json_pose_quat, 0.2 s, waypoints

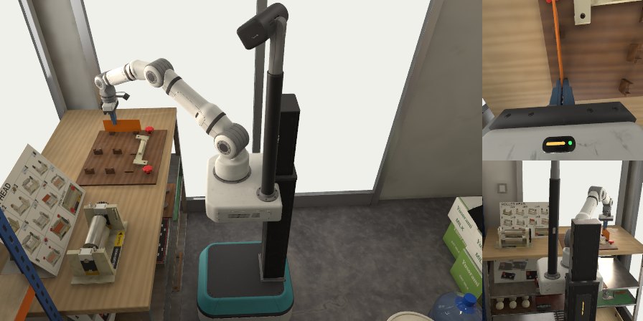R 638 -384 83, 0 1 -100, 1 100 1, 2. Base. Camera 84 1231 1099, -4 -78 -62, -100 4 1
{"arm": {"position": [0.638, -0.384, 0.083], "rotation": [0.001, -0.004, -1.000, -0.005], "gripper": 0.002}, "base": [0.000, 0.000, 0.000]}

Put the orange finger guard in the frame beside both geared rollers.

{"arm": {"position": [0.632, -0.356, 0.116], "rotation": [-0.019, 0.016, -1.000, 0.006], "gripper": 0.000}}
